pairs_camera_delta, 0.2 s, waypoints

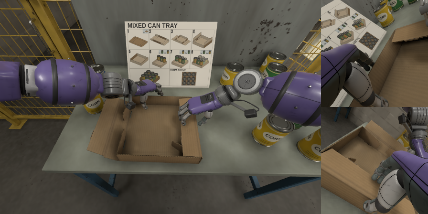R 119 57 523, -12 63 77, -99 -9 -8, 47, tips 15 16 124, 21 77 125, 4 78 125, -12 79 122. L -36 -28 618, 17 50 85, -71 66 -25, 77, tips 16 -6 125, 21 -99 126, 4 -96 125, -13 -95 121. Base. Head 1 50. Camera 1351, 0 -64 -77

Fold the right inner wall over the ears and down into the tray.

R: position x=+5 y=+7 z=+8 rotation rx=-0.6 ry=+1.3 rz=-0.8 grip=-2 thumb thumb_x=+0 thumb_y=+0 thumb_z=+0 index index_x=+0 index_y=+0 index_z=+0 middle middle_x=-1 middle_y=-3 middle_z=+1 ring ring_x=+0 ring_y=+0 ring_z=+0 | L: position x=-15 y=-19 z=-30 rotation rx=+0.2 ry=+2.4 rz=+1.7 grip=-11 thumb thumb_x=-1 thumb_y=-8 thumb_z=-1 index index_x=+0 index_y=-1 index_z=-1 middle middle_x=+0 middle_y=+12 middle_z=+0 ring ring_x=+0 ring_y=+13 ring_z=+0 | base forward=+0 left=+0 turn_left=+0.0
